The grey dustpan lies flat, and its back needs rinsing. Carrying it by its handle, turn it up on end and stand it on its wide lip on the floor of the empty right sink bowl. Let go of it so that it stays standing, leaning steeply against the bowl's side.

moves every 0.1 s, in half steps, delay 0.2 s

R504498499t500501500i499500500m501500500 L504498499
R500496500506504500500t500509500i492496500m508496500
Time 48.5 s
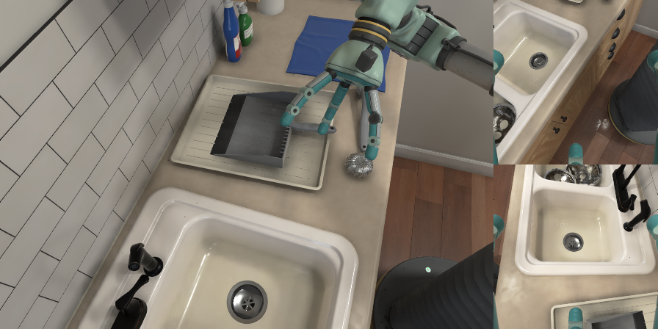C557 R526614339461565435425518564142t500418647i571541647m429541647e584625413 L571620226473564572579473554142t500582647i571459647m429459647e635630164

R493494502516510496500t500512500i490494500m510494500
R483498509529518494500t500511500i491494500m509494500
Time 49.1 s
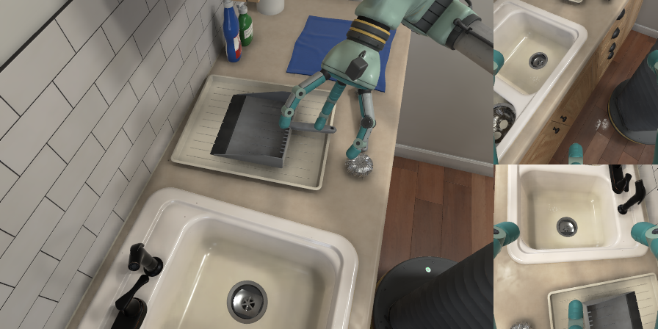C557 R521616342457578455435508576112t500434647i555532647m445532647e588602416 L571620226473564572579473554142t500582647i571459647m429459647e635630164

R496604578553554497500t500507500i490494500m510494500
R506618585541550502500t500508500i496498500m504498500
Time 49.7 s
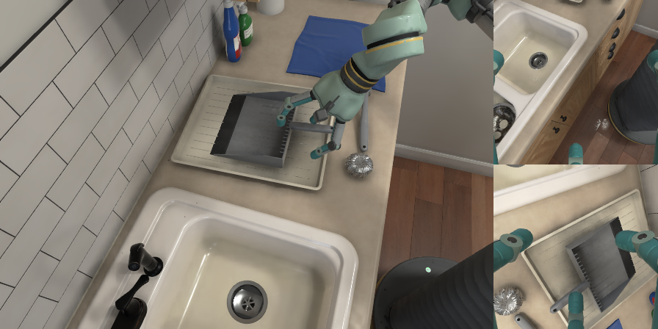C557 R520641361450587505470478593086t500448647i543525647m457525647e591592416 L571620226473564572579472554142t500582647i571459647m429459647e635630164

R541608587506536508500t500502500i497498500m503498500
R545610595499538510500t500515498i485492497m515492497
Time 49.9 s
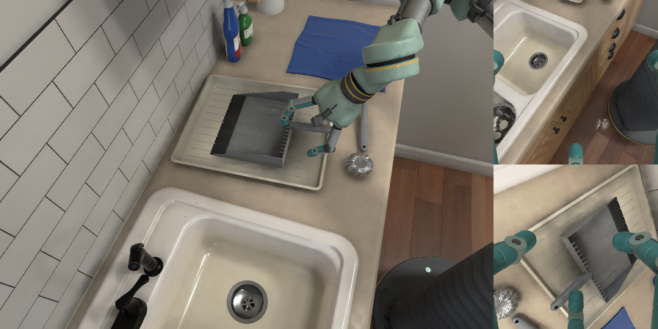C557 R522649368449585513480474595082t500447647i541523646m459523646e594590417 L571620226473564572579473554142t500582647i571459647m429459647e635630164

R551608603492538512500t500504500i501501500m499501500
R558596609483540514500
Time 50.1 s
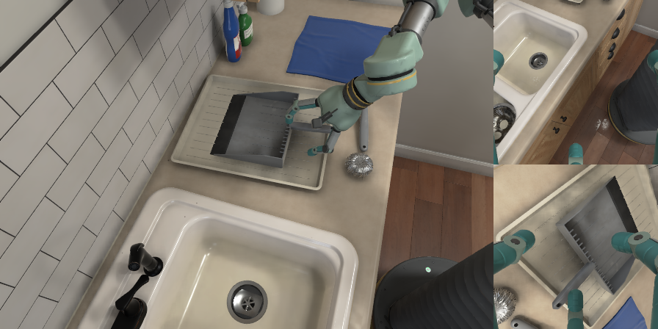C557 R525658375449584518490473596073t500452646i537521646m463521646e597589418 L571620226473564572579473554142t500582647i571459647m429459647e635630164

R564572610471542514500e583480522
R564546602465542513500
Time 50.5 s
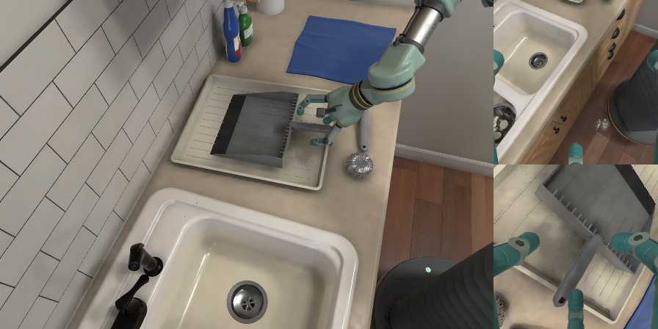C557 R533671392446582520513485598080t500452647i542524647m458524647e609585421 L571620226473564572579472554142t500582647i571459647m429459647e635630164

R527490535478516504500
R514492517
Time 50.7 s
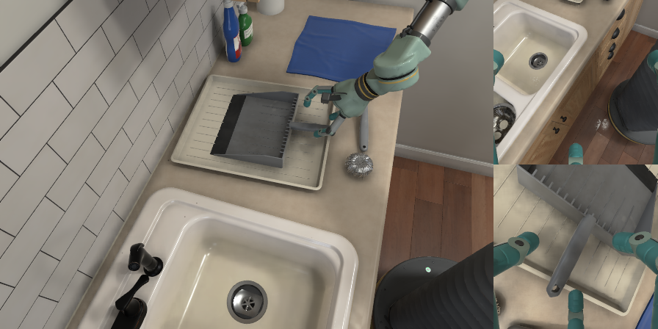C557 R537672398446582517522495597081t500451647i542524647m458524647e616583422 L571620226473564572579473554142t500582647i571459647m429459647e635630164

hold
hold
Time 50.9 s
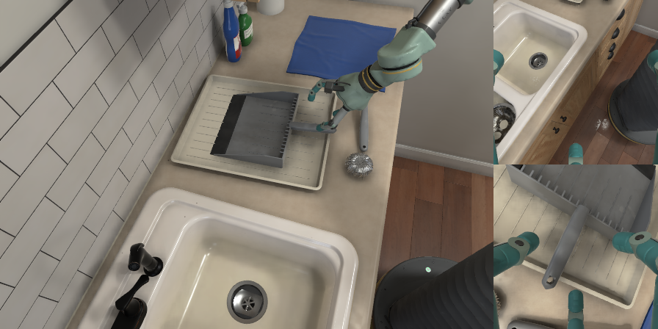C557 R538671400446583514525500597081t500451647i542524647m458524647e619582423 L571620226473564572579473554142t500582647i571459647m429459647e635630164

hold
hold
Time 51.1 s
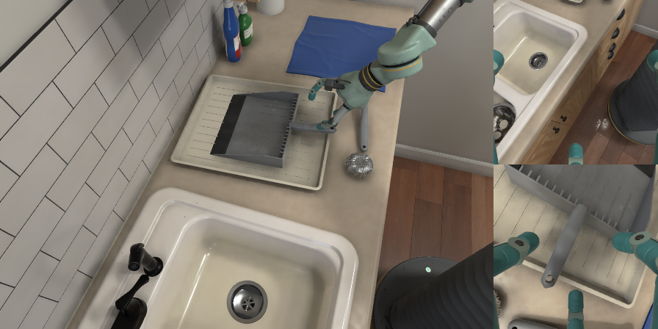C557 R538671400446583514525500597081t500451647i542524647m458524647e619582423 L571620226473564572579472554142t500582647i571459647m429459647e635630164

hold
hold
R505494497
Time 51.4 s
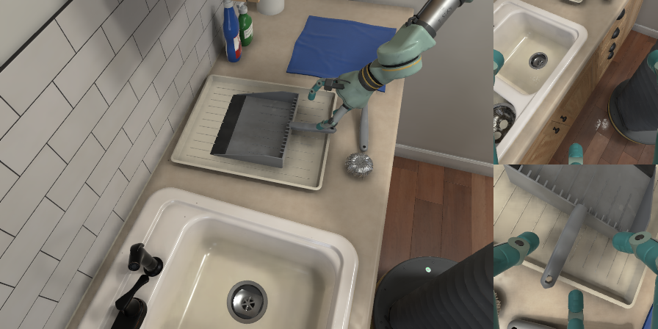C557 R538671400446583514525500597081t500451647i542524647m458524647e619582423 L571620226473564572579473554142t500582647i571459647m429459647e635630164

R507494498
hold
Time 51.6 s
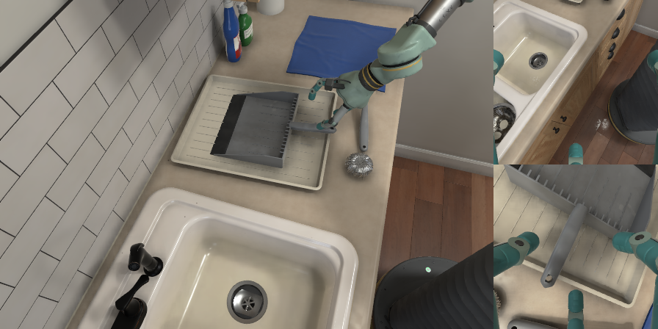C557 R538671400446583514525500597081t500451647i542524647m458524647e619582423 L571620226473564572579473554142t500582647i571459647m429459647e635630164

hold
hold
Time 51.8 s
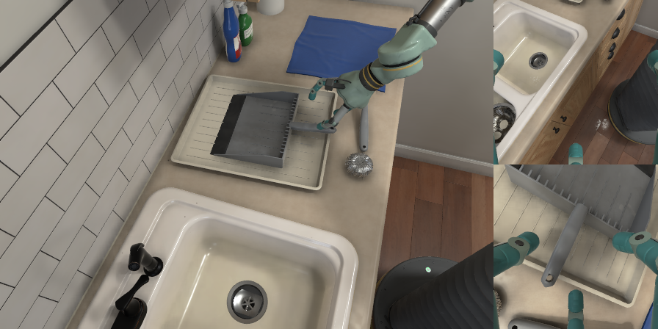C557 R538671400446583514525500597081t500451647i542524647m458524647e620582423 L571620226473564572579473554142t500582647i571459647m429459647e635630164

hold
R495520503t500507500i493496500m507496500
R488542507t500512500i490494500m510494500
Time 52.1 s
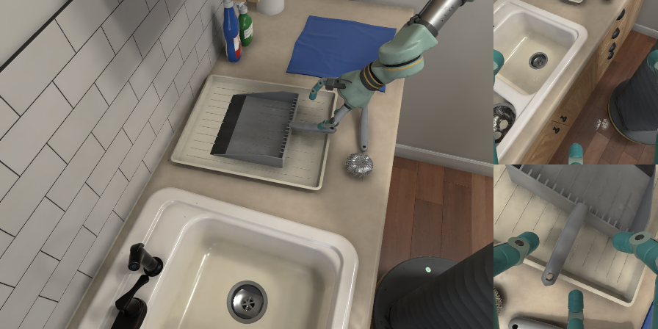C557 R539671400446583514525500597081t500451647i542524647m458524647e620582423 L571620226473564572579473554142t500582647i571459647m429459647e635630164

R479566508t500512500i490494500m510494500
R474576509t500512500i490494500m510494500
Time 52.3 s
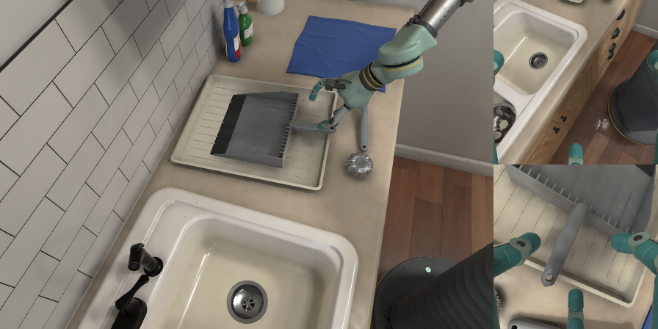C557 R538673400446583514525500597069t500458647i537521647m463521647e618584423 L571620226473564572579473554142t500582647i571459647m429459647e635630164

R477568506t500513500i490494500m510494500
R484554504t500513500i489494500m511494500
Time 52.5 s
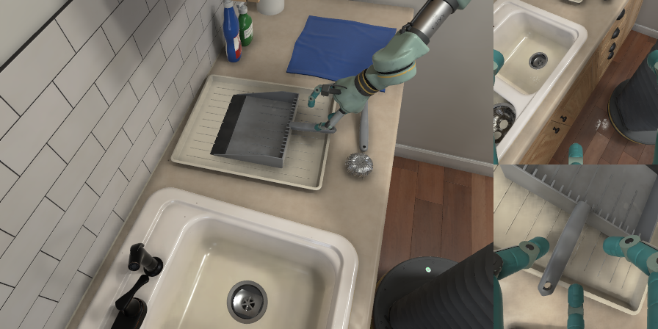C557 R536679401446583514525500597055t500465647i531518647m469518647e615588424 L571620226473564572579473554142t500582647i571459647m429459647e635630164

R493530502t500513500i489494500m511494500
Rt500499500i489494500m511494500
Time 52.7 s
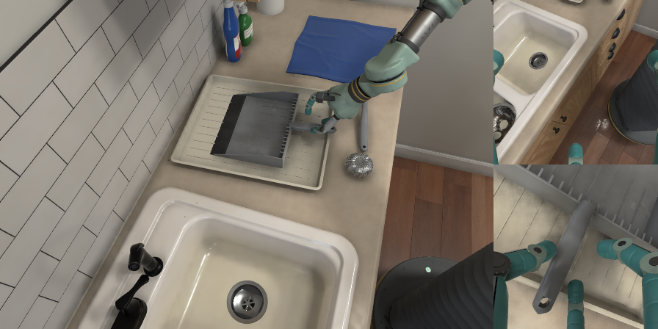C557 R534685402446583514525500597039t500474647i525514647m475514647e612591424 L571620226473564572579473554142t500582647i571459647m429459647e635630164

R502502501t500505497i494496497m506496497
Rt500518491i483489489m517489489
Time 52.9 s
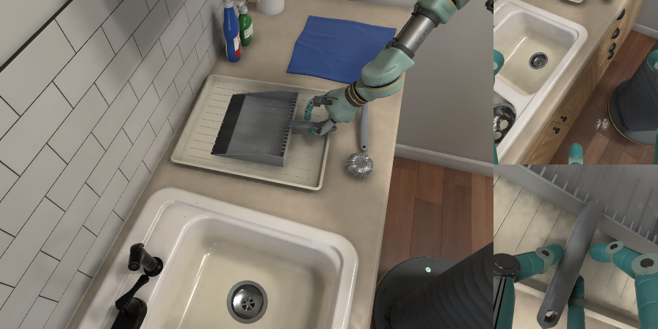C557 R533686402446583514525500597029t500477648i519512647m481512647e611593424 L571620226473564572579473554142t500582647i571459647m429459647e635630164

Rt500530483i475483479m526483479
Rt500532481i475481479m525481479
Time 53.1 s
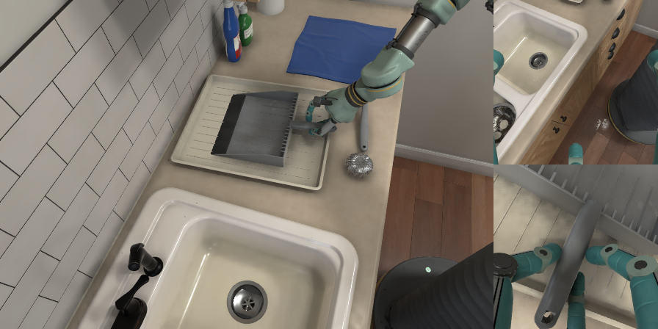C557 R533687402446583514525500597022t500477646i514510645m486511645e611593424 L571620226473564572579473554142t500582647i571459647m429459647e635630164

Rt500533481i483480485m517480485
Rt500531482i486479487m513479487
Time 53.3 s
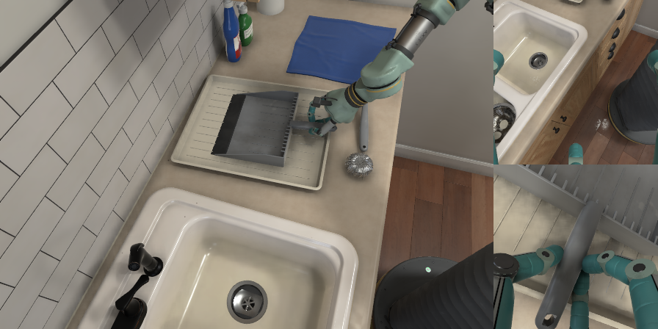C557 R533687402446583514525500597014t500479646i506510641m494511640e611593424 L571620226473564572579473554142t500582647i571459647m429459647e635630164

Ri487479487
Ri487478486m512478486
R502496501
Ri489478487m511478487
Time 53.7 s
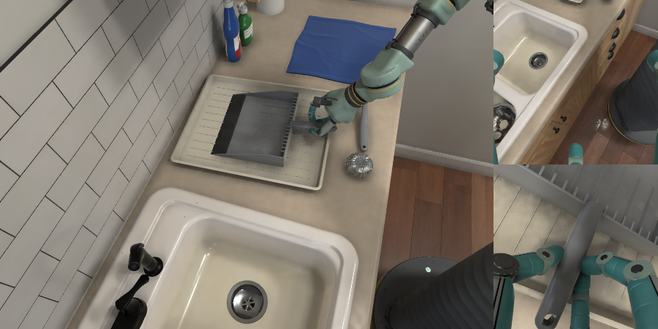C557 R533687402446583514525500597014t500478646i506510641m494510641e611593424 L571620226473564572579473554142t500582647i571459647m429459647e635630164

hold
Rt500532481i490477487m509477487
hold
Ri491477488m508477488
hold
Rt500533480i493476488m507476489
R505486497501500498500
R509470496498500491500i494476489m505476490
R517444492495500480500
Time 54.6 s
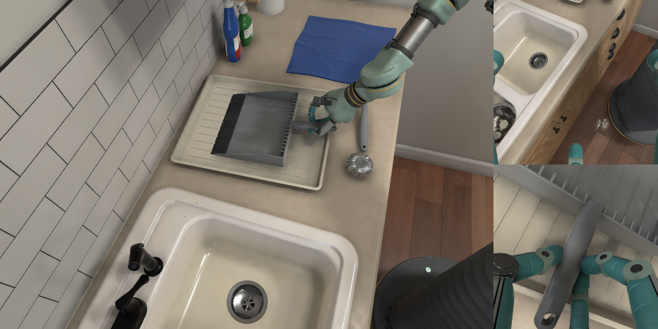C557 R533687402446583514525500597014t500478646i506509641m494509641e611593424 L571620226473564572579473554142t500582647i571459647m429459647e635630164

R522416490493500469500t500534479i495475489m504475489
R527392487490498457500e511424478
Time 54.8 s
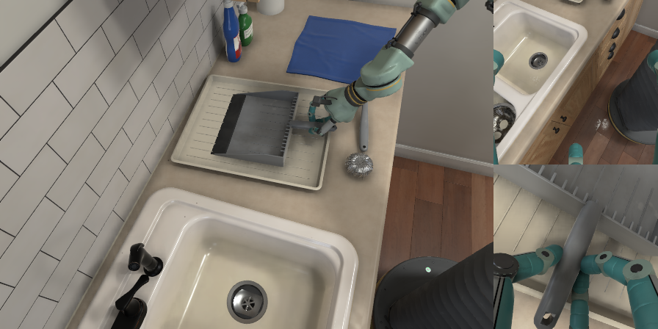C557 R533685402448584513525500597014t500478646i507509642m494509642e611590423 L571620226473564572579473554142t500582647i571459647m429459647e635630164

R530372482488498449500i496475490m503475490e505426474
R532360476484496441500t500532482i480483481m520483481e495434474
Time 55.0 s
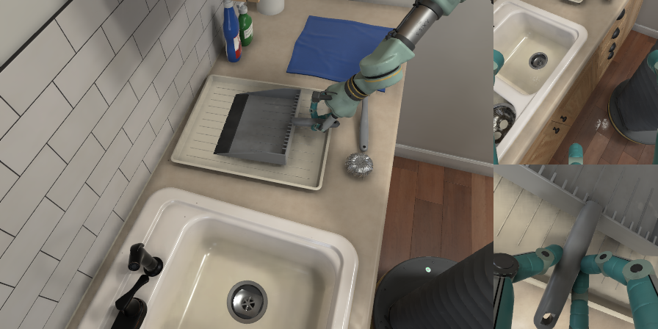C557 R535679402456589512525499597014t500478646i507509642m493509642e612583422 L571620226473564572579473554142t500582647i571459647m429459647e635630164

R535356473481496436500
R534360470480496434500
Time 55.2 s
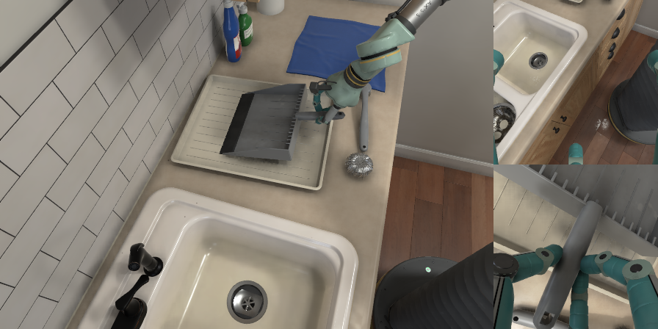C557 R538669401468594510525498597014t500478646i506509642m493509642e613578420 L571620226473564572579473554142t500582647i571459647m429459647e635630164

R533368472480496434500e441452458
R531380472482496434500e427456449
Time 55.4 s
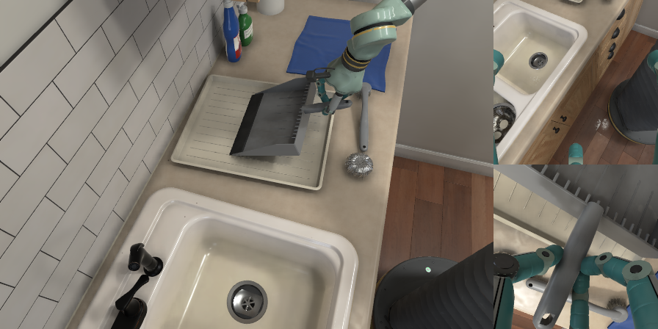C557 R541659399485599506524498597014t500479646i505510641m494510641e611573417 L571620226473564572579473554142t500582647i571459647m429459647e635630164

R529392471482498432500e417456440
R530396463483504437500
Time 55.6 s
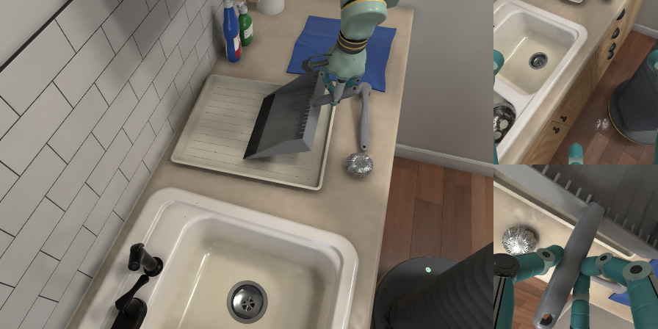C557 R544649397503600501523499597014t500479646i505510641m494510641e607569414 L571620226473564572579473554142t500582647i571459647m429459647e635630164

R529392450483512443500
R528386433485522452500
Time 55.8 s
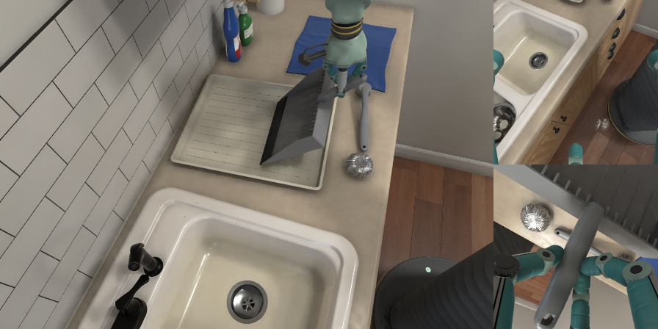C557 R546641395521598496522499598014t500479646i505510641m494510641e601565409 L571620226473564572579473554142t500582647i571459647m429459647e635630164

R523386415486532463500
R513396398488542471500i482480481m519481481
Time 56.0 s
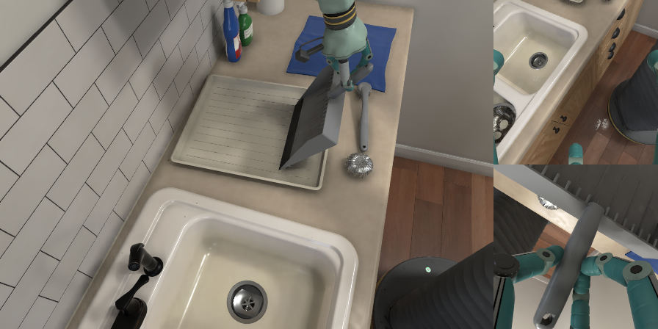C557 R549633391535593491525500597014t500479646i505510641m494510641e596561403 L571620226473564572579473554142t500582647i571459647m429459647e635630164

R498416380489548480500
R482440370490552485500
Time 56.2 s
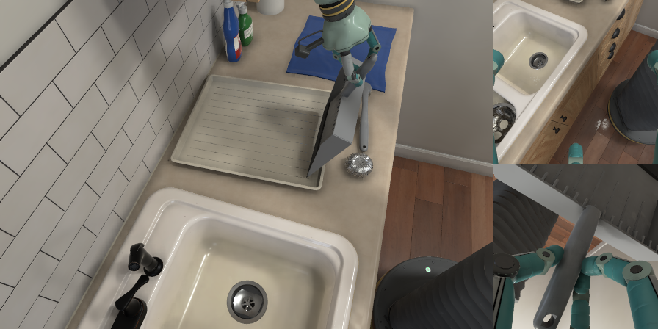C557 R551624384544589484533500594014t500479646i505510641m495510641e594557399 L571620226473564572579473554142t500582647i571459647m429459647e635630164

R470462362491554487500
R459476361493556490500
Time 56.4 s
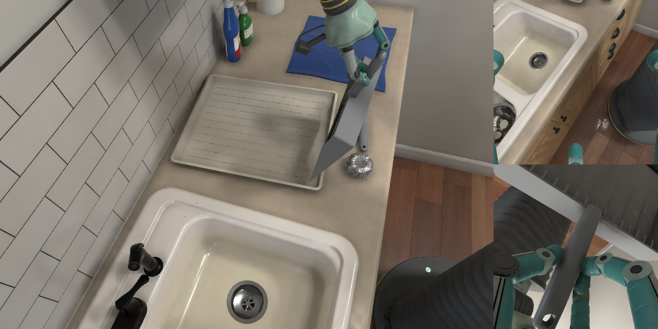C557 R550617375546586476545500589014t500479646i505510641m494510641e593555396 L571620226473564572579473554142t500582647i571459647m429459647e635630164

R454484359492556491500
R447488361493556494500e459496463
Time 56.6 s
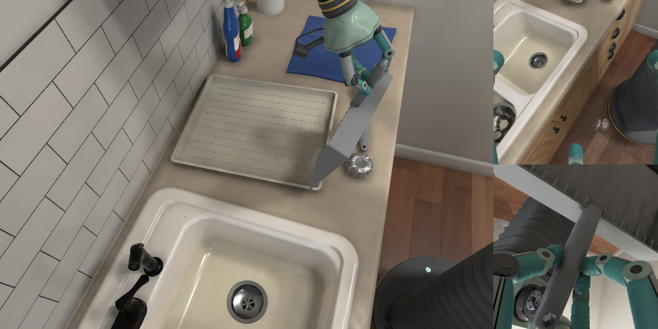C557 R548615364545583468558500582014t500479646i505510641m495510641e590555394 L571620226473564572579473554142t500582647i571459647m429459647e635630164

R440490364493556496500e457492454
R430490369493556496500e453490447
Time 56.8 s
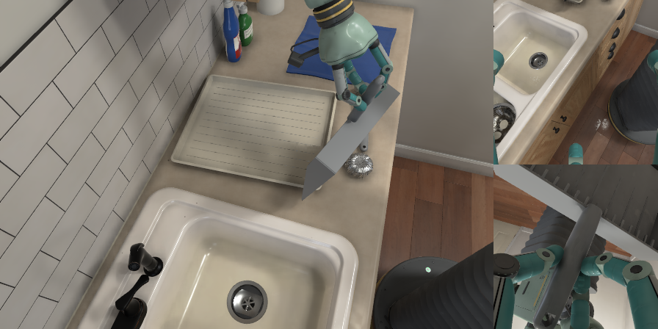C557 R544614353542582460569500572014t500479646i505510641m495510641e587555392 L571620226473564572579473554142t500582647i571459647m429459647e635630164

R420490374490556497500e450494444
R410492382488556497500
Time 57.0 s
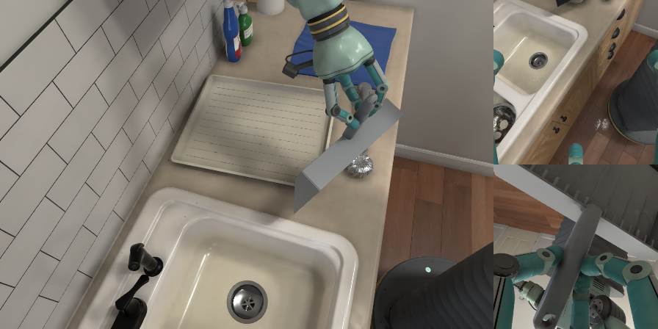C557 R539613342537581454579499562014t500479646i505510641m495510641e584554388 L571620226473564572579473554142t500582647i571459647m429459647e635630164

R400496392485556495500i482479481e440522455
R395504404482554497500m518480482e440532462
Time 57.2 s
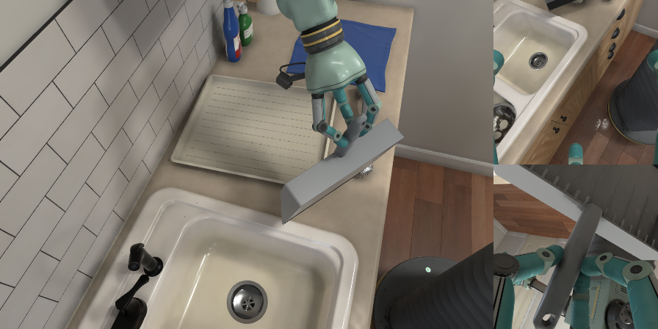C557 R532612332531579447587499550013t500479646i505510641m495510641e580554384 L571620226473564572579473554142t500582647i571459647m429459647e635630164

R396516420482552497500e442540470
R408526438484548499500e449538475
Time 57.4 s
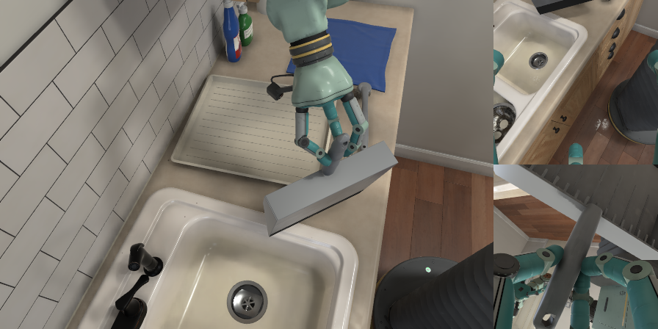C557 R524612323524577440593499537013t500478646i505510641m495510641e575556380 L571620226473564572579473554142t500582647i571459647m429459647e635630164

R424534455485540500500e458534481
R446530472489530501500
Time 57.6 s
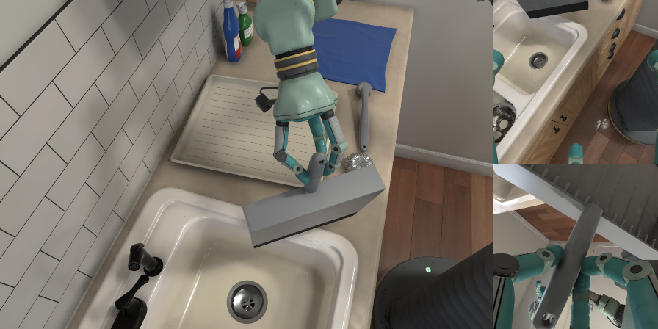C557 R516614316517573434597500524013t500478646i505510641m494510641e571558378 L571620226473564572579472554142t500582647i571459647m429459647e635630164

R468520487
hold
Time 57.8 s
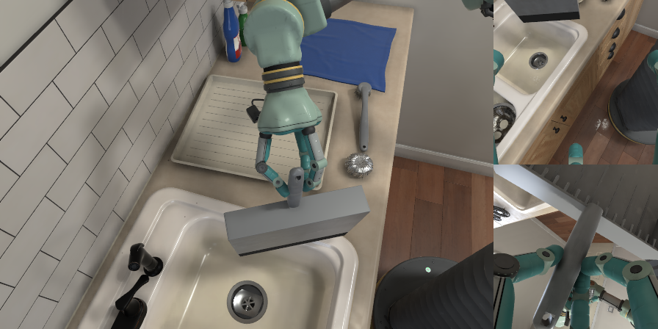C557 R509617313510571430599499514013t500478646i505510641m494510641e569561377 L571620226473564572579473554142t500582647i571459647m429459647e635630164

R498500499498504501500
hold
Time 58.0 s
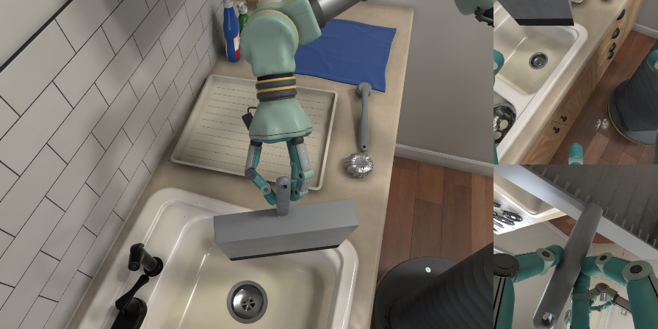C557 R507619311507570429600500509013t500478646i505510641m494510641e568561377 L571620226473564572579473554142t500582647i571459647m429459647e635630164

hold
R499496498499508502500i483479482
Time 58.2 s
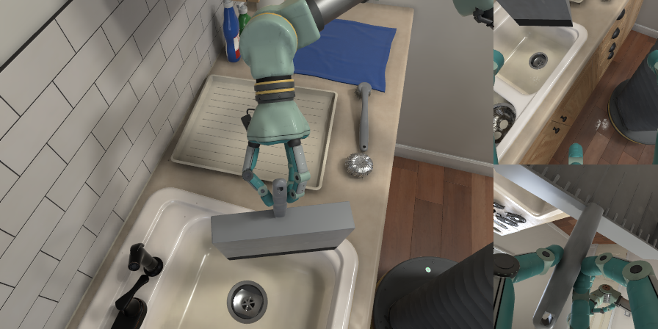C557 R506619311506569428600500508013t500478646i505510641m494510641e568562377 L571620226473564572579473554142t500582647i571459647m429459647e635630164

R491496495499516502500
R481496492499526502500
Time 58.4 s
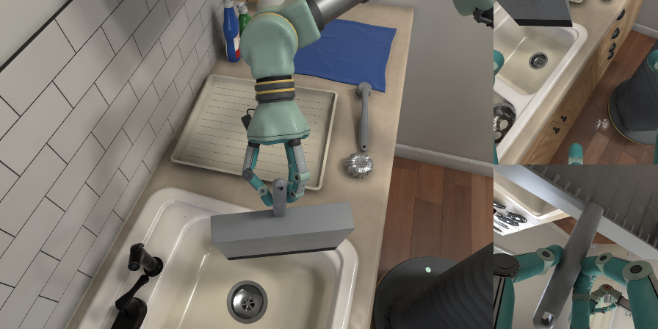C557 R506619311506569428600500508013t500478646i505510641m494510641e568562378 L571620226473564572579473554142t500582647i571459647m429459647e635630164

R474500490499534502500
R464508487501540502500
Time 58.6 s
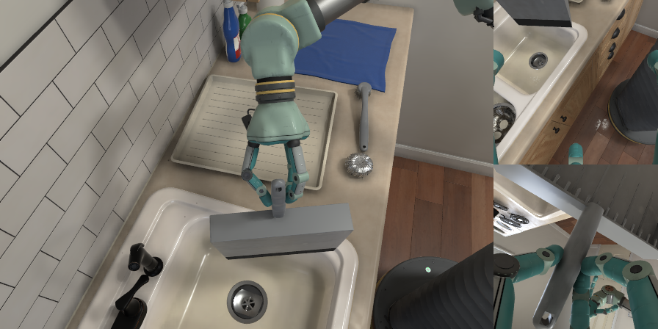C557 R505619311502569428600501504013t500478646i505510641m494510641e569561378 L571620226473564572579473554142t500582647i571459647m429459647e635630164

R458522486501542504500
R455548485501540504500
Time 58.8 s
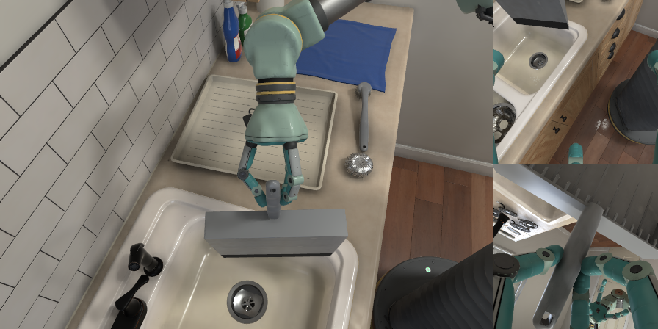C557 R502619310495569428600501495013t500478646i505510641m494510641e570560377 L571620226473564572579473554142t500582647i571459647m429459647e635630164

R458576486499534504500
R466598488499524502500
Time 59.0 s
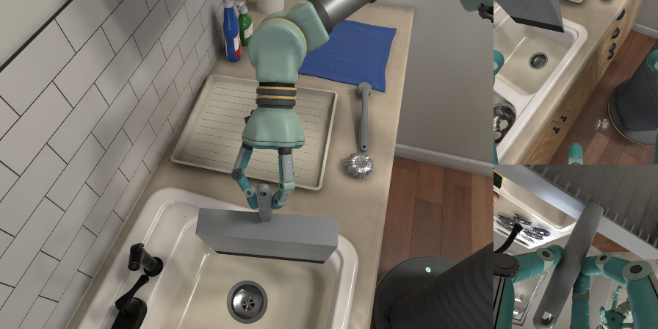C557 R498621309487569429599502483013t500478646i505510641m494510641e569559376 L571620226473564572579473554142t500582647i571459647m429459647e635630164

R475610493499516502500
R485616495i484478482m517480483
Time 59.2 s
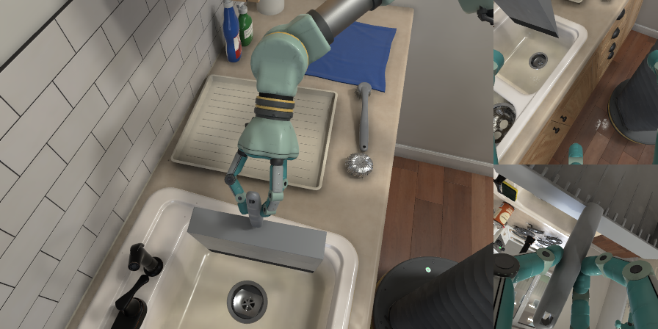C557 R495628308480569431597502474013t500478646i505510641m494510641e567562376 L571620226473564572579473554142t500582647i571459647m429459647e635630164

R490618497500506500500
R496620499
